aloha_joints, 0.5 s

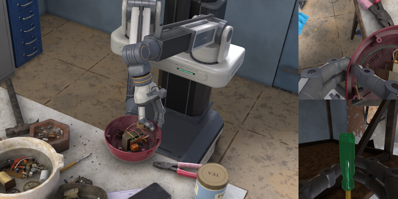R joints -27 68 167 156 -26 112, 727 228 666, 79 61 2, -61 79 -1, 14, tips 0 -17 145, 12 15 146, -12 13 145. L joints -2 106 215 -25 -99 163, 689 243 836, 11 41 -91, 97 -25 0, 0, tips 0 12 144, 12 -3 146, -12 -7 146. Torso joints 376. Camera 1684 701 1753, -72 -35 -60, -48 88 6
[-0.043, 1.848, 0.215, -0.429, -1.731, 2.838, 0.00, 0.000, 0.012, 0.144, 0.012, -0.003, 0.146, -0.012, -0.007, 0.146, -0.477, 1.182, 0.167, 2.716, -0.445, 1.956, 0.11, 0.000, -0.017, 0.145, 0.012, 0.015, 0.146, -0.012, 0.013, 0.145, 0.376]

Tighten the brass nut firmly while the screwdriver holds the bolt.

[-0.054, 1.841, 0.223, -0.440, -1.768, 2.932, 0.00, 0.000, -0.005, 0.135, 0.012, 0.014, 0.138, -0.012, 0.009, 0.138, -0.492, 1.185, 0.164, 2.829, -0.421, 1.853, 0.00, 0.000, 0.005, 0.135, 0.012, -0.002, 0.139, -0.012, -0.001, 0.140, 0.376]
